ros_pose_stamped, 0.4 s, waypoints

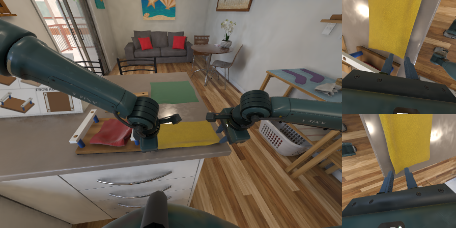R 416 -232 951, 34 2 -94, 94 6 34, 30. L 408 35 955, 35 1 -94, -94 -3 -35, 30. Base. Head -5 40. Camera 114 -8 1327, 77 -7 -64, -9 -100 0
right_pose: {position: {x: 0.4156, y: -0.2323, z: 0.9509}, orientation: {x: 0.675, y: 0.717, z: 0.126, w: 0.118}}
right_gripper: {position: 0.0302}
left_pose: {position: {x: 0.4077, y: 0.0351, z: 0.9545}, orientation: {x: -0.706, y: 0.686, z: -0.123, w: 0.126}}
left_gripper: {position: 0.0302}
base: {forward: 0.0000, left: 0.0000, turn_left: 0.000}
head: {pan: -0.091, tilt: 0.691}

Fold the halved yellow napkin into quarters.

right_pose: {position: {x: 0.4236, y: -0.1910, z: 0.9629}, orientation: {x: 0.487, y: 0.864, z: 0.094, w: 0.087}}
right_gripper: {position: 0.0702}
left_pose: {position: {x: 0.4255, y: 0.0684, z: 1.0297}, orientation: {x: -0.709, y: 0.688, z: -0.110, w: 0.113}}
left_gripper: {position: 0.0542}
base: {forward: -0.0001, left: 0.0001, turn_left: 0.000}
